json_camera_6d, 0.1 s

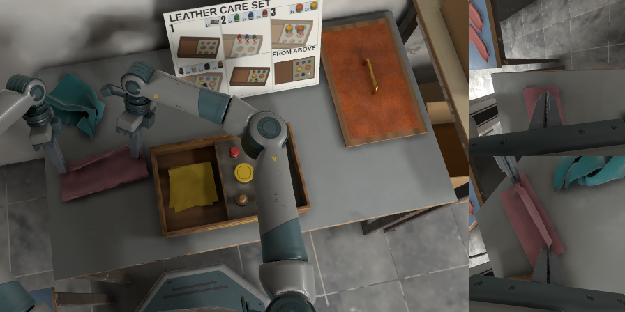R -281 -12 1295, -18 68 71, 35 -63 70, 2. L -486 33 1279, 8 75 66, -23 -63 75, 2. Base. Camera 1264, 1 -30 -95
{"right": {"position": [-0.281, -0.012, 1.295], "rotation": [-0.920, -0.373, 0.124, 0.348, -0.627, 0.697], "gripper": 0.002}, "left": {"position": [-0.486, 0.033, 1.279], "rotation": [-0.970, 0.210, -0.118, -0.226, -0.626, 0.746], "gripper": 0.002}, "base": [0.000, 0.000, 0.000]}

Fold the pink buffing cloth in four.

{"right": {"position": [-0.279, -0.006, 1.282], "rotation": [-0.920, -0.377, 0.111, 0.349, -0.654, 0.671], "gripper": 0.000}, "left": {"position": [-0.486, 0.037, 1.266], "rotation": [-0.970, 0.212, -0.120, -0.232, -0.659, 0.715], "gripper": 0.001}, "base": [0.000, 0.000, 0.000]}
